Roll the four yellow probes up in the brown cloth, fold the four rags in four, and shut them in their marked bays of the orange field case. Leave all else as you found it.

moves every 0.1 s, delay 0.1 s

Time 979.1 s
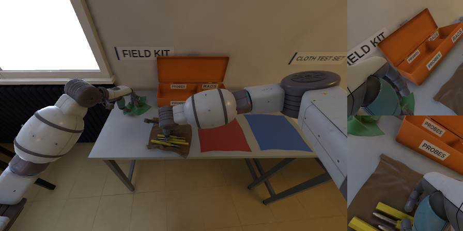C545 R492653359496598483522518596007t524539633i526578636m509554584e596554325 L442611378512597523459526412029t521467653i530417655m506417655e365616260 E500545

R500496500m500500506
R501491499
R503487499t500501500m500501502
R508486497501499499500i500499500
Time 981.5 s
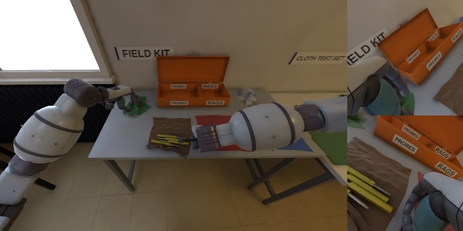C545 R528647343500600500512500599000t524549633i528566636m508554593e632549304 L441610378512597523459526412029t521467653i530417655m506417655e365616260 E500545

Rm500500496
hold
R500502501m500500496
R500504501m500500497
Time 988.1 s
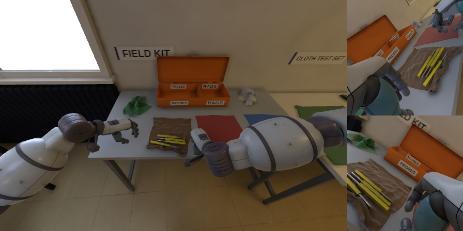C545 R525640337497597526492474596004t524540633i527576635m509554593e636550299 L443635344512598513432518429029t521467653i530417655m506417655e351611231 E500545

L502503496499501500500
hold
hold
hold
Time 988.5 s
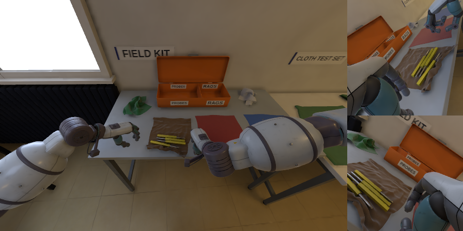C545 R525640337497597526492474596004t524540633i527576635m509554593e636550299 L444637341512598512430517430029t521467653i530417655m506417655e350611230 E500545

L501500499500498500500t500501500i500499500m500499500
L502501499499496501500t500502500
L504501498497493502500t500503500i500498500m500498500
L506501498496491502500t501501501i500499500
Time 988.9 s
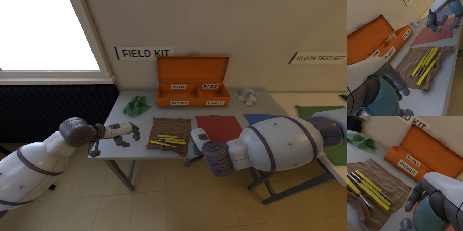C545 R525640337497597526492474596004t524540633i527576635m509554593e636550299 L444638341512599512432517428030t521467653i530416655m506416655e351611229 E500545

L508501497495489503500t501503500i500497500m500497500e514516506
L508502496495487504500t500501500i500499500m500499500
L509501496494485504500t500504500i500496500m500496500
L509502496494485504500t500501500i500499500m500499500
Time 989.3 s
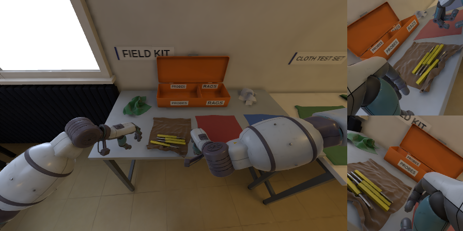C545 R525640337497597526492474596004t524540633i527576635m509554593e636550299 L447639339507600507443509418036t521470653i530414655m506414655e356617232 E500545

L509501497494485504500t500504500i500496500m500496500
L510502497494486504500t500501500i499500500m500500499
L511503497494486504500t500504500i500497500m500496500
L513504497493486504500t500501500i500499500m500499500
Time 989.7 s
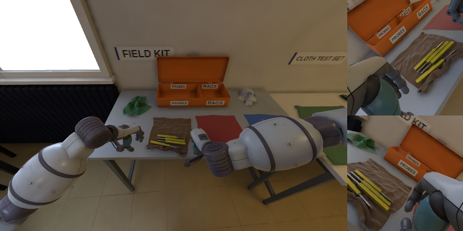C545 R525640337498597526492474596004t524540633i527576635m509554593e636550299 L451640337501600498464498407042t521473653i530411655m506411654e366626239 E500545

L516505498492486503500t500504500i500496500m500496500
L518506500492487503500t500501500i500499500m500499500
L519506501492489503500t500504500i500496500m500496500
L517506501493491502500t500501500i500499500m500499500
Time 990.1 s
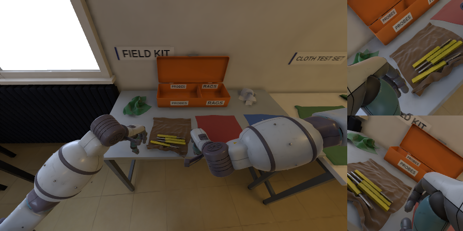C545 R525640337498597526492474596004t524540633i527576635m509554593e636550299 L456642336499599488481488403048t521476653i530408655m506408654e374631246 E500545

L513504501495494502500t500504500i500496500m500496500
L509503500496496501500t500506500i500494500m500494500
L505501500t500507500i500493500m500493500
Lm500496500
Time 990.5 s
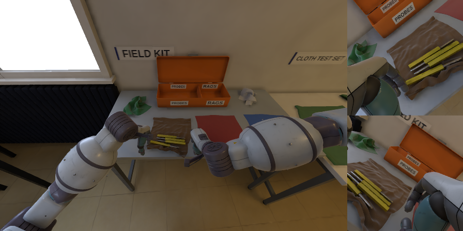C545 R525640337498597526492474596004t524540633i527576635m509554593e636550299 L462643336498598480491480402056t521480653i530404655m506403655e383635253 E500545

L500500500
hold
hold
L500502500
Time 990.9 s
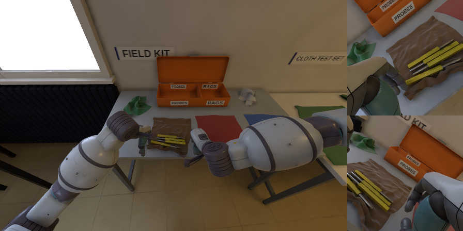C545 R525640337497597526492474596004t524540633i527576635m509554593e636550299 L462643336498598479491479403065t521485653i530399655m506399655e384635253 E500545

L500504500
L500505500
L500505500
L500504500
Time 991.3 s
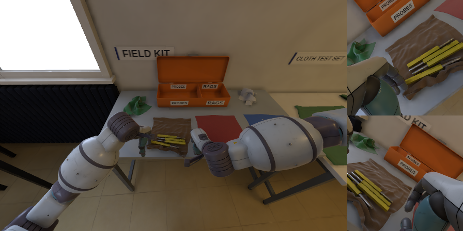C545 R525640337497597526492474596004t524540633i527576635m509554593e636550299 L463645336498598479491479403065t521485653i530399655m506399655e383635253 E500545

L499504500
L499504500
L500505500
L500504500
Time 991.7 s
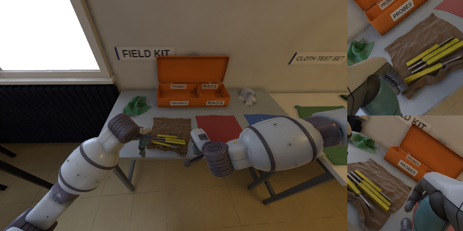C545 R525640337497597526492474596004t524540633i527576635m509554593e636550299 L462647336498598479491479403065t521485653i530399655m506399655e383636251 E500545

L500504501
L500504501
L500505500
hold
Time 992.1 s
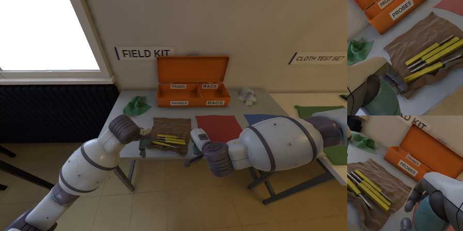C545 R525640337497597526492474596004t524540633i527576635m509554593e636550299 L462648336498598479491479403065t521485653i530399655m506399655e383636251 E500545

hold
hold
L501500499
L501500498
L502500496
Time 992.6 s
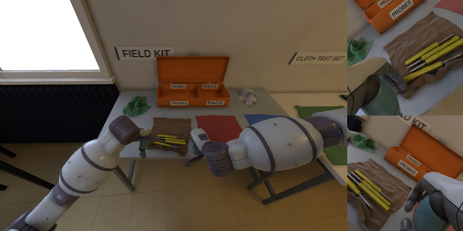C545 R525640337497597526492474596004t524540633i527576635m509554593e636550299 L462649336498598479491479403065t521485653i530399655m506399655e383636250 E500545

L502500495
L503500493
L503500492
L503500492
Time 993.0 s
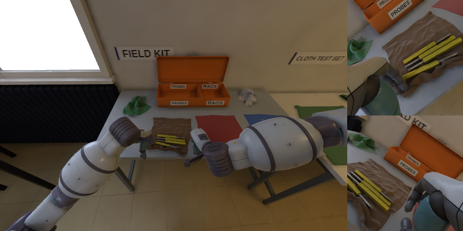C545 R525640337497597526492474596004t524540633i527576635m509554593e636550299 L463649334498598479491479403065t521485653i530399655m506399655e383636249 E500545

L502499492500500501500
L502500492
L502500491
L502500491
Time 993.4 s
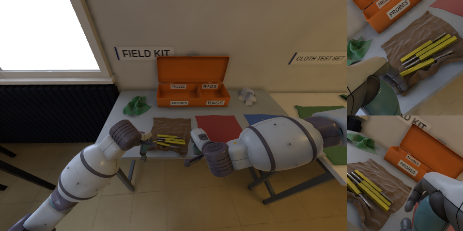C545 R525640337497597526492474596004t524540633i527576635m509554593e636550299 L464649331498598480492479403065t521485653i530399655m506399655e383637248 E500545

L502500491
L502500491
L502500491
L502500492
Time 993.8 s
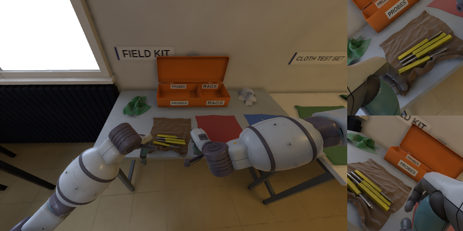C545 R525640337497597526492474596004t524540633i527576635m509554593e636550299 L465649327498598480491479403065t521485653i530399655m506399655e383637246 E500545

L502500492
L501500491
L501500491
L501500491
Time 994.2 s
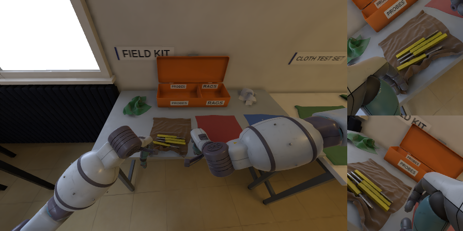C545 R525640337497597526492474596004t524540633i527576635m509554593e636550299 L466649323498598479492479403065t521485653i530399655m506399655e383638244 E500545

L501500492
L500500493
L500500494
L500500495
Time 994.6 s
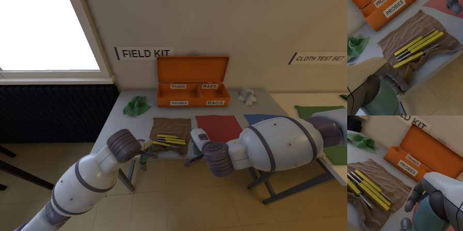C545 R525640337497597526492474596004t524540633i527576635m509554593e636550299 L466649320498598479491479403065t521485653i530399655m506399655e382638242 E500545

L501500496
hold
hold
hold
L499500498500498500500
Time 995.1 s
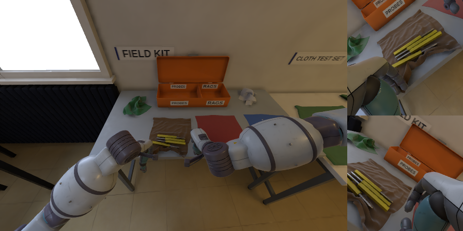C545 R525640337497597526492474596004t524540633i527576635m509554593e636550299 L466649319498598479491479403065t521485653i530399655m506399655e382638241 E500545

L498500496500496499500
L498499492500495499500
L498496491500494500500
L499491493500495500500
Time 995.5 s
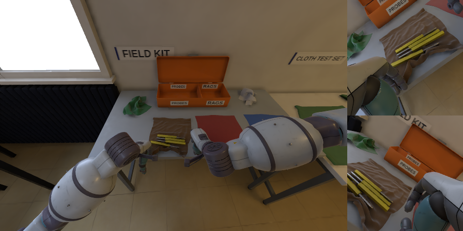C545 R525640337497597526492474596004t524540633i527576635m509554593e636550299 L465648316500598479498479402065t521485653i530399655m506399655e382639238 E500545

L501486498
L503487504
L506490510
L507495514
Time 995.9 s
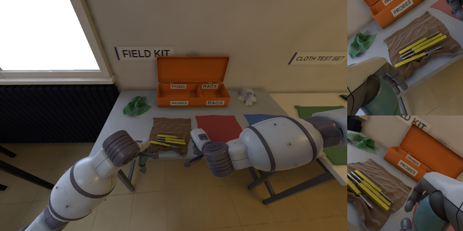C545 R525640337497597526492474596004t524540633i527576635m509554593e636550299 L466644317501598480500480402065t521485653i530399655m506399655e384639241 E500545

L507498516
L507499516
L507499516
L508499516
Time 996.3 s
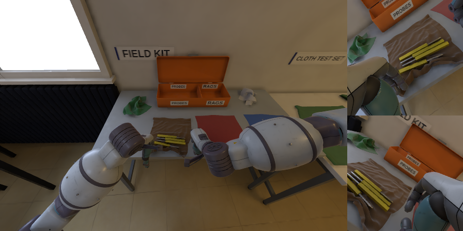C545 R525640337498597526492474596004t524540633i527576635m509554593e636550299 L469643323500598479500479402065t521485653i530399655m506399655e388640247 E500545

L508499516
L507499516
L507500515
L506505512
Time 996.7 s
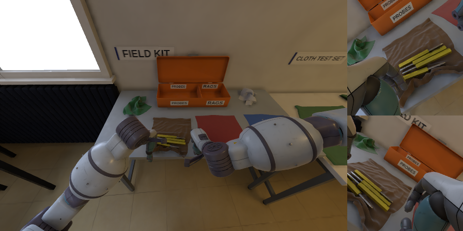C545 R525640337498597526492474596004t524540633i527576635m509554593e636550299 L472642329500598479500479402065t521485653i530399655m506399655e392640253 E500545

L505511507
L503514503e498501497
L502512501e497501496
L501509500e498501496
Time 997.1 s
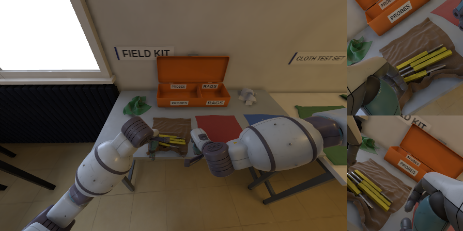C545 R525640337497597526492474596004t524540633i527576635m509554593e636550299 L474646332500598479500479402065t521485653i530399655m506399655e394641254 E500545

L501506500e500501496
Le500500497
L500501500
hold
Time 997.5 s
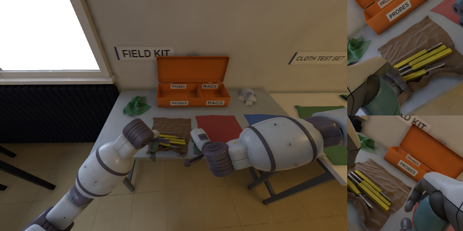C545 R525640337497597526492474596004t524540633i527576635m509554593e636550299 L474648332500598479500479402065t521485653i530399655m506399655e394641253 E500545

hold
L501500499
L502500499
L504500497
L505500496
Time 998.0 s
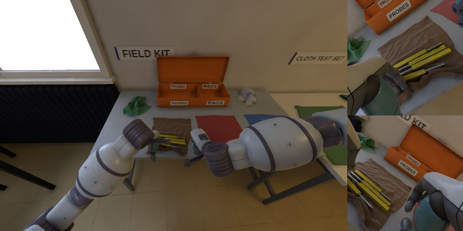C545 R525640337497597526492474596004t524540633i527576635m509554593e636550299 L475649332500598479500479402065t521485653i530399655m506399655e394641253 E500545

L507501494
L507501493
L506501491
L504500491
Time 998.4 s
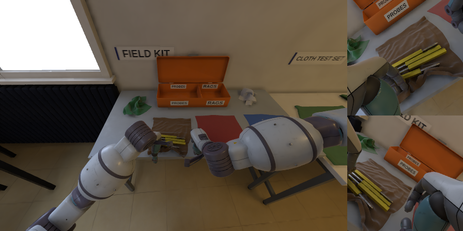C545 R525640337497597526492474596004t524540633i527576635m509554593e636550299 L477649330500598479500479402065t521485653i530399655m506399655e395642252 E500545

L504500490
L504500490
L504501490
L503501490
